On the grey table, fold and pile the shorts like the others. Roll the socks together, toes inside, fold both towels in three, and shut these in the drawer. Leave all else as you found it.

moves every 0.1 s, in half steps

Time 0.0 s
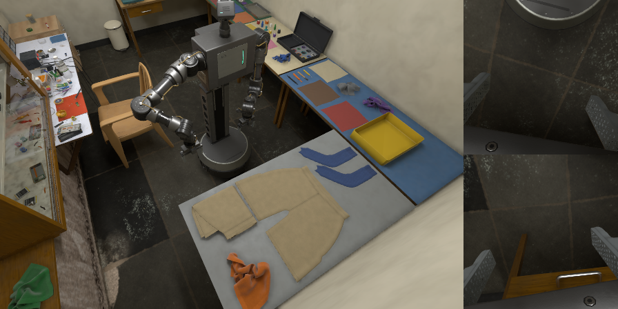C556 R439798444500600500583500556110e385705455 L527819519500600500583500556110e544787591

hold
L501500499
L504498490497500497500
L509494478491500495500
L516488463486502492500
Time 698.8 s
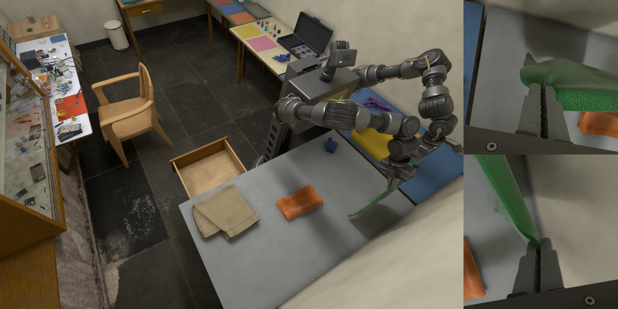C556 R670719352520592465545460420003e596647388 L708716381511597480413500451003e712641458

R478534535503500503500 L481532537491502495500
R477534539503500503500 L479532540491502495500
R474534542504500504500 L477530542491500495500
R476532543506500503500 L479530543493500496500
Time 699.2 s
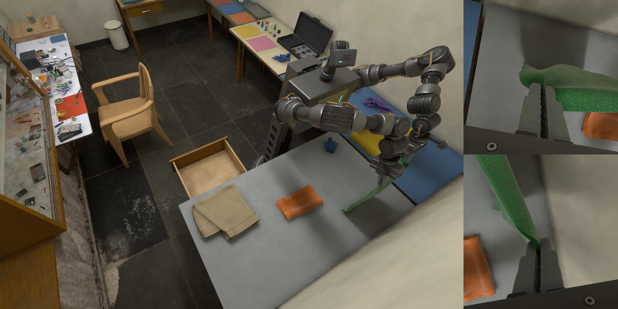C556 R666725358519593467546462420003e593648385 L705722387514596475413500451003e718641462

R476532543 L479532543493500496500
R477532539503500503500 L480532539491500495500
R478534535504500504500 L483534536489500495500e506496508
R480536533 L484534534487500493500
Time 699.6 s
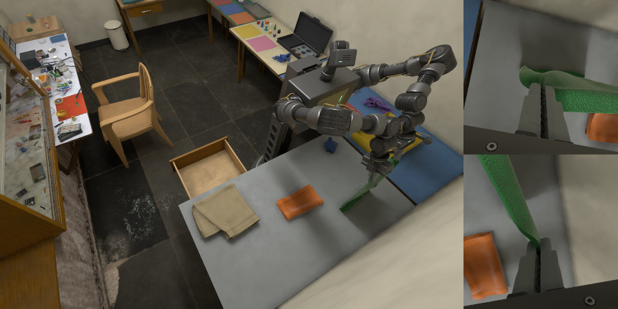C556 R661732367517594470547466418003e591649383 L700729396518593469413500451003e721641464

R483536533506502503500 L483534533487502493500
R483536533 L484534532488502492500
R481536532504500504500 L484534532487500490500
R481536532504500504500 L484534532486500492500
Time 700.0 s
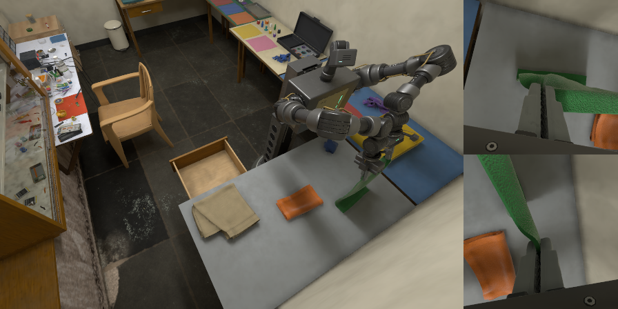C556 R658739373515595473547469417003e591652381 L697736402522589460413500451003e720641463

R481534532506500503500 L484534532486500492500
R483534533506500503500 L484534532487500493500
R483534530e506508497 L484534529487500493500
R485530525503500503500 L488528524490500493500
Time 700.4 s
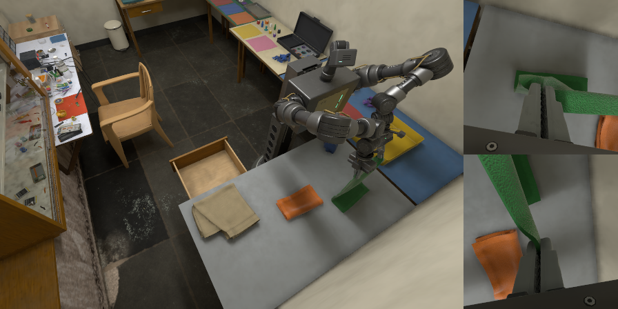C556 R654746380514596476547472416003e591654380 L693743408527583452413499451003e714642459

R488520519503500503500 L491520519491500495500
R493512513 L496510510
hold
L501500501
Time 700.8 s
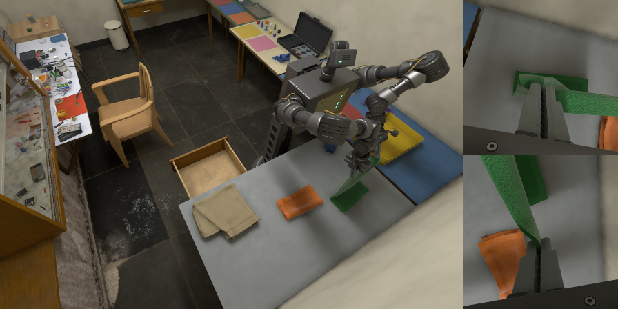C556 R653749382513596477547474416003e592655379 L692746410529581448413499451003e710643456

hold
hold
hold
hold
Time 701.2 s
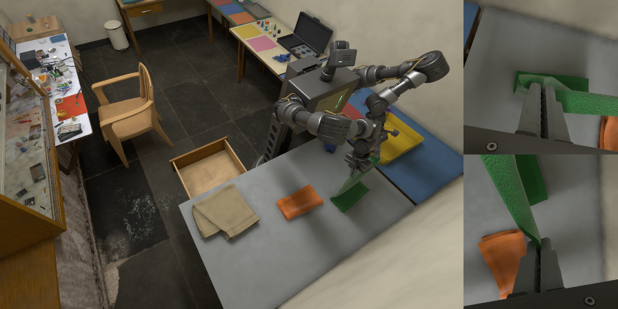C556 R653749382513597477547474416003e592655379 L692746410529581449413499451003e710643456

hold
hold
hold
hold
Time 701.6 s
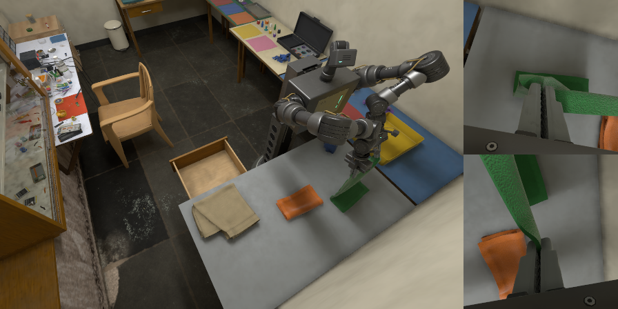C556 R653749382513597477547474416003e592655379 L692746410529581449413499451003e710643456

R495506506501500501500 L496506507503500500500
R490514513503498503500 L492514514506498503500
R485524522506496503500 L485524525510498504500
R482530527506496503500 L481530532511496505500
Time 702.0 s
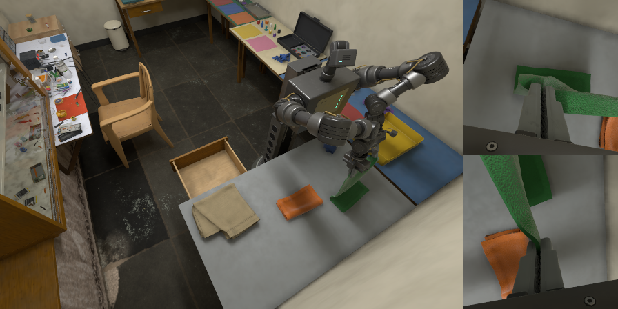C556 R652751384512597478548475416003e592657379 L691747412528582451413500450003e709644455

R480534530507496504500 L478534535513496507500e485510486
R478534532506496505500 L478534535513496507500e488510486
R478532532506496505500 L478534535514496508500e492514485
R480532533507496504500 L480532533514496508500
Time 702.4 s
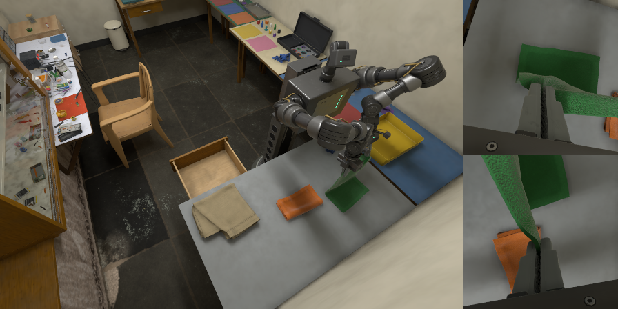C556 R648758390511598483551480417003e593660377 L686754418525588459415500448003e706646451

R481534532509496505500 L480534533513496507500
R480534530509494505500 L480534533513494507500
R478534532506494505500 L480534533513494507500
R478534532506496505500 L480532533513496510500
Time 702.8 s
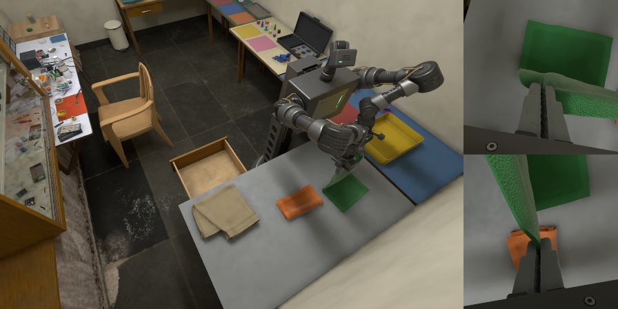C556 R643765397508599488555486418003e595665375 L682762426521593469417500445003e705650448

R478534532506496505500 L480534533513496510500
R480534530507498504500 L480534533513498507500
R477536533506498503500 L477536536513498507500
R473536535506500503500e520522499 L474536536514498508500
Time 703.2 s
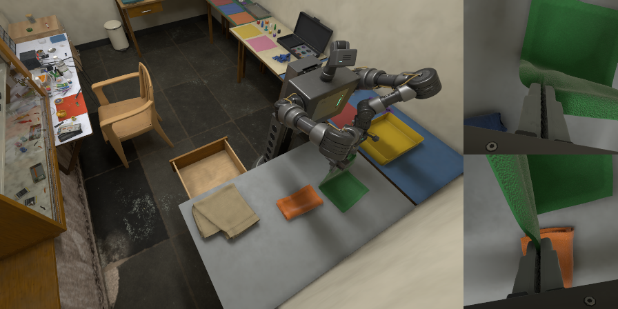C556 R639772403505600493557491418003e598670373 L677769432516596477418500443003e705656443

R473538538504500504500 L474536539513500510500
R473538540504500504500 L476538540513500510500e495534479
R473538540504500504500 L476540540512500508500
R474538536504500504500 L476538538513500507500
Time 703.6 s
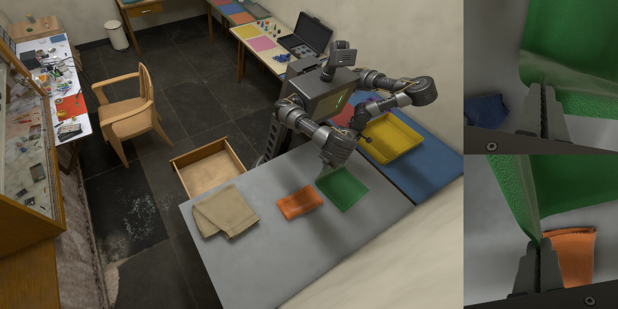C556 R634779410504600495557494418003e603676373 L673776439510598485418500443003e704663439

R474538533504500504500 L476536535514500508500
R477534530504500504500 L480534530513500510500
R482530525504500504500 L485530525513500510500
R488526519504500504500 L489528520513500510500
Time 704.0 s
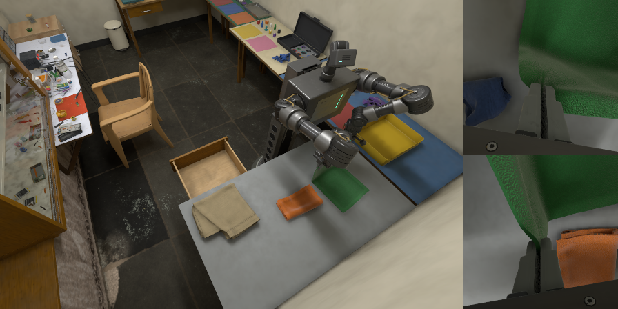C556 R629786417501600498557497418003e608683373 L668783445505600493417500444003e706671435

R493522510509500505500 L493522513516498509500
R499518501512498508500 L497518503517498511500
R505516489516500509500 L507514490520500514500
R514512480519500512500 L515514478522500515500
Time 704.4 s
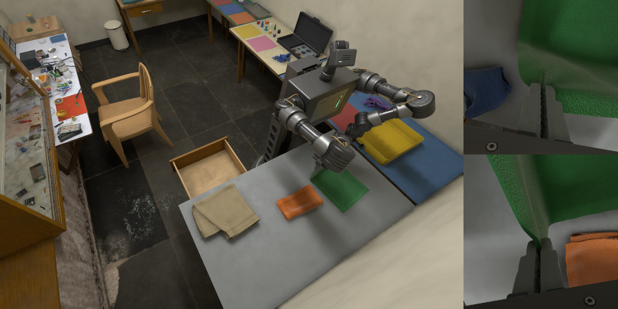C556 R628791418496600505557506418003e605688370 L667788447496600506418500443003e716678436

R518512475519500512500 L519514474522500515500
R519514474517500514500 L520514472522500515500e552524518
R519518471517500514500 L520518472520500514500e537524513
R520520470519500512500 L522522471517500511500
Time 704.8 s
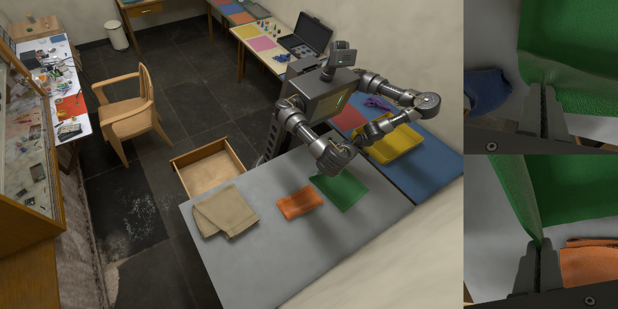C556 R632794413488598516556520420003e601692368 L670790442487597520418500443003e727683440

R520524470517500511500 L522526471517500511500
R520528470516500512500 L520528470517500511500
R519528471516500512500 L520528472516500509500
R519530474519500512500 L518530475514500511500e513548498
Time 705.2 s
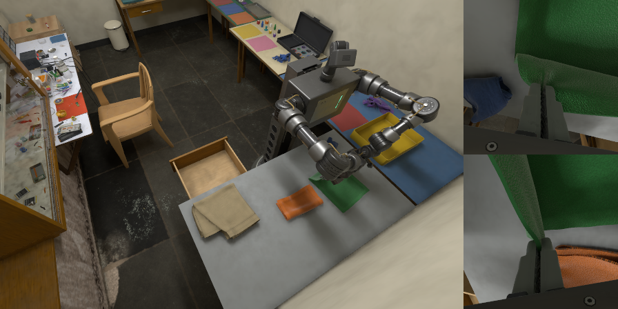C556 R637800407479593530553536424003e604698368 L675796435478592532417500444003e730690440

R518530475517500511500 L515530478514500511500e513556498
R516534477516500512500 L515532478516500509500
R515534478516500512500 L515534478514500508500
R514538480517500514500 L512536481513500510500e490546490
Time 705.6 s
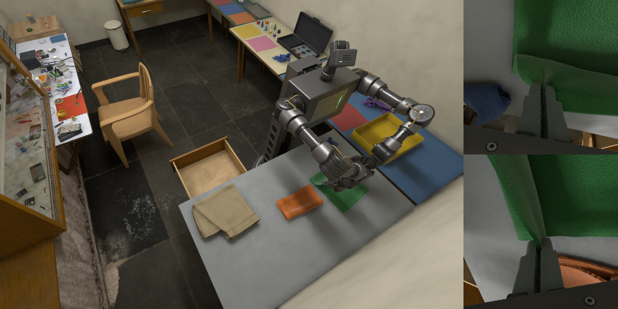C556 R640806402472587541550550429003e611705371 L678803431471586542417500444003e730701439

R511538483517498514500e547554525 L512534484512498508500e491554492
R511538486516500512500 L510532487512498508500
R508532491513500510500 L508528491509500505500
R504524493509500505500 L505522494506500503500
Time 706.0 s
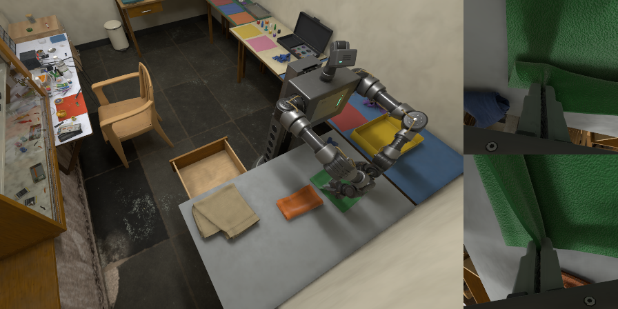C556 R643814399465579550545561435003e620715376 L680809428466581548418500443003e728710437

R501512496 L501510496
R500504497501500501500
L500500500500500500500
hold
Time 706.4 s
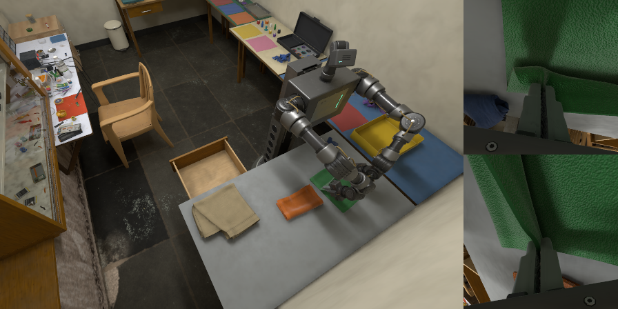C556 R643815398464578552544563436003e622717378 L680811428466580549418500443003e727711437

hold
hold
R499500501500500500515 L499500501500500500533
hold
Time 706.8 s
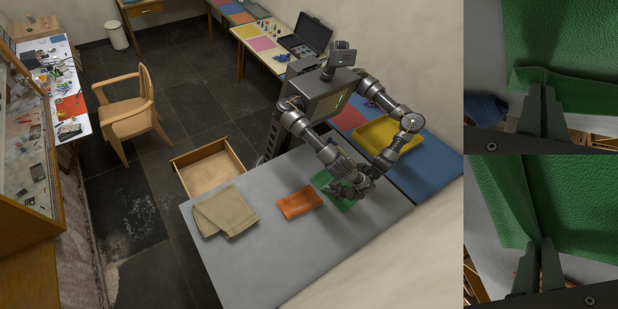C556 R643815398464578552544563436005e622717378 L680811428466580549418500443003e727711437

hold
hold
hold
hold
hold
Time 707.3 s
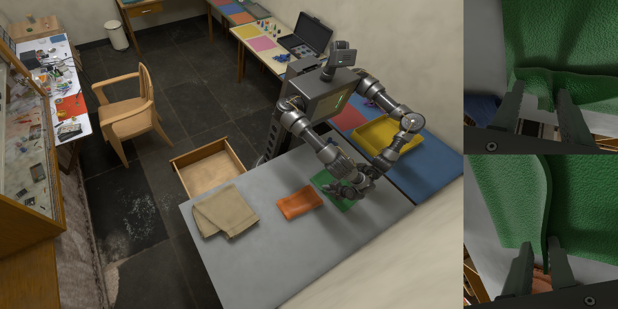C556 R643815398464578552544563436018e622717378 L680811428466580549418500443036e727711437

R499498501 L506500503
R497498503 L513500504e511506505
R497500503 L516500504e514510508
R499500504 L514500502e511510505
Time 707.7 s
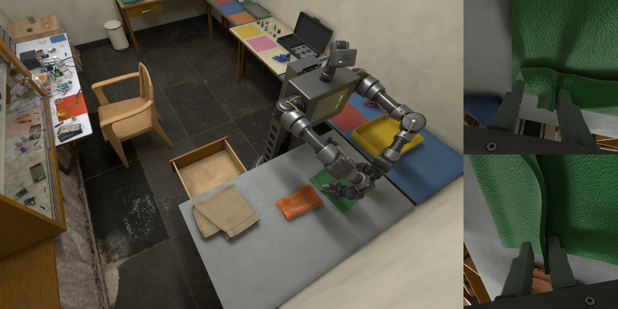C556 R642815399464578552544563436018e621717378 L683811428466580549418500443036e729712438

L510500501e507506504
R499500501
hold
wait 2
R503494494497500497500 L507498493499500499500
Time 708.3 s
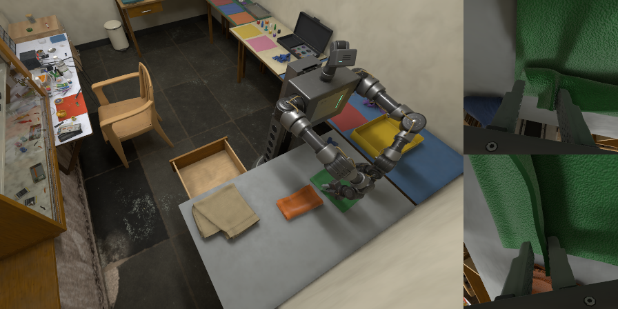C556 R642815399464578552544563436018e621717378 L683811428466580549418500443036e729713438

R508490488493500496500 L515498481497500497500
R512484481490500493500 L523498470491500495500
R516480477487500490500 L527496462490498493500
R518476475484500491500 L529494461488498492500
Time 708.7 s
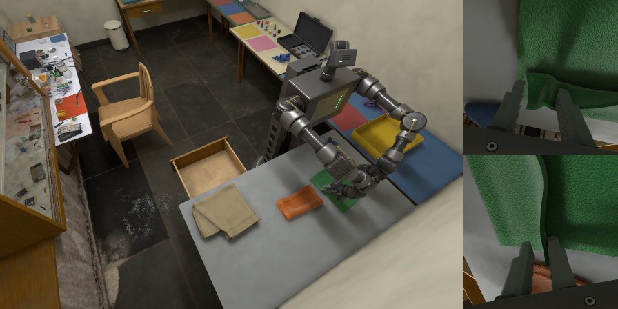C556 R644812396468582547547557432018e619713376 L688811423468583545418500443036e729711438

R518476475483502489500 L527494465488500492500
R519474477480512492500 L523492470488500492500
R516472477479522494500 L522490471488500492500
R516470480477526495500 L519488474490500493500
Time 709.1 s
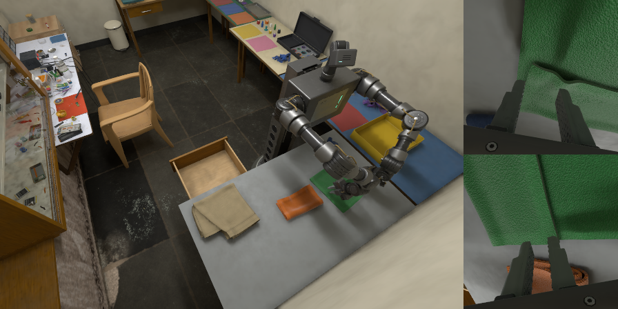C556 R648807391475590537545544422018e615707373 L693809417473588539418500443036e729708438

R516470480477526495500 L519486477490500493500
R516470480477526495500 L519484477490500493500
R516472480477528495500 L518482478488500492500
R516476480477528495500 L516482480488500492500
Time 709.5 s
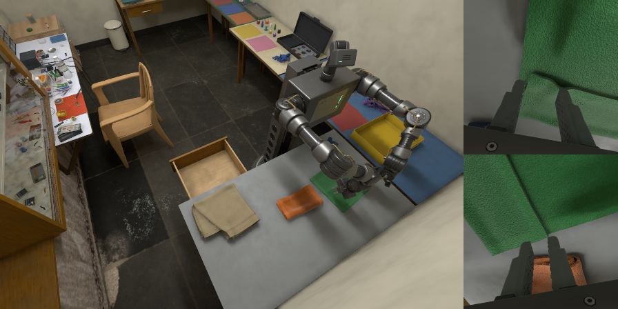C556 R651801387485595526530529409018e609701370 L697806412477592532418500443036e729704438

R516480480480528495500 L515484481490500493500
R516486480481528496500 L515486481490500493500
R516492480483528498500 L514490483491500495500
R515498481487530502500 L514490483491500495500e504494504
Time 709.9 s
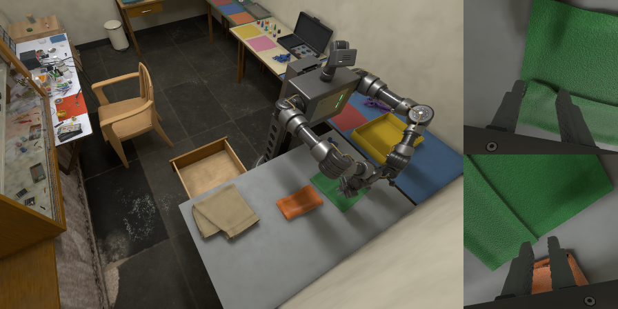C556 R655798383492599515512516402018e607699369 L700803408482595526418500443036e730700439

R515500481492534503500 L514492483494500495500e504500501
R516500483494536503500 L514492483496500496500e500500500
R514500483497534503500 L512492481496500496500
R514500483497534503500 L511492483494500497500
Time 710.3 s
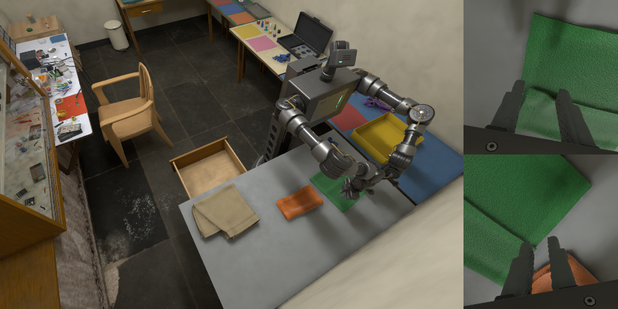C556 R658798379493599513488512401018e609701370 L702802405485596522418500442036e731700439

R514500483497536503500 L511492483493500496500
R516500483496536504500 L512492484493500496500
R516500483496534504500 L512492484494500495500
R516500483494534503500 L511494486496500496500
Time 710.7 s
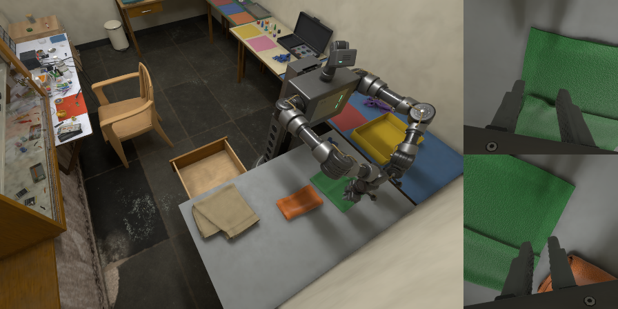C556 R661798376493599512464509407018e611703371 L705800401488598518418500442036e731698439

R515500481494534503500 L511494486496500496500
R515500481496536504500 L509494484494500497500
R515500481497536503500 L508494486494500497500
R516500483496534502500 L510496487493500496500
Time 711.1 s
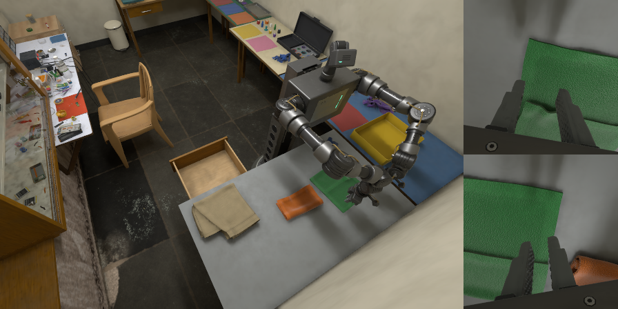C556 R664798372494599511442505419018e613704372 L707799398490598515418500443036e730697439

R516500483494534503500 L510496487494500495500
R516500483496534504500 L508496488496500496500
R515500481497534503500e519500512 L508498488494500497500
R512500484497528503500e519494509 L507500490494500497500
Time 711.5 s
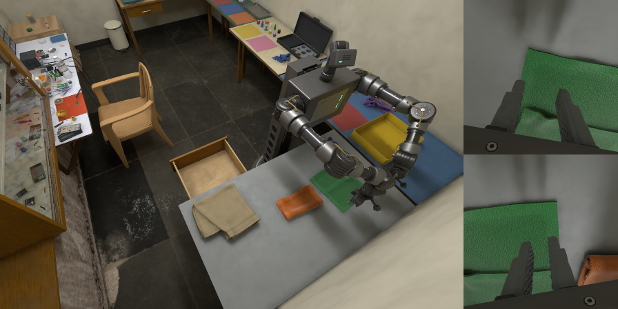C556 R668799368494599510424502435018e617706374 L709798396493599511418500443036e730696439

R510500490496520502500e513490507 L505500494
R505500494497512500500 L501500499499500499500
R503498497500504500500
hold
